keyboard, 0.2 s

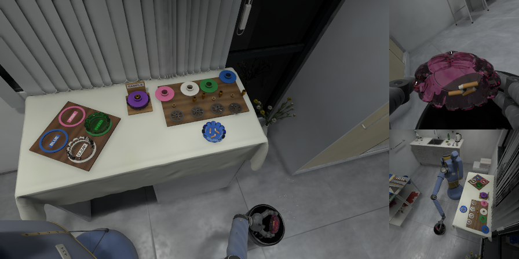R 625 1546 220, 93 36 -1, -20 50 -84, 115, tips 0 -68 178, 15 67 178, -15 72 179. Base. Camera 1908, 6 86 51, 100 -7 0

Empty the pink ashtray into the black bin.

> a13 r9 w4 k3 q1 l14 x15
